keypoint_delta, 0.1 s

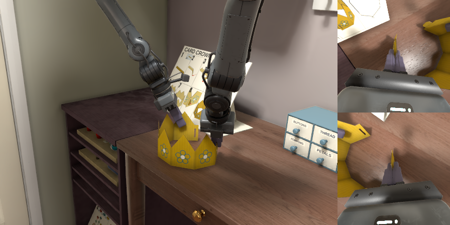R 156 449 967, 10 87 49, 98 0 -20, 4. L 50 449 1118, 50 87 -2, -4 0 -100, 4. Base. Camera 521, 1 35 94, 100 -1 0

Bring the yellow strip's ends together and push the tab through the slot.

R500500510484500498476500506 L508500497495500487501500477 B500500500
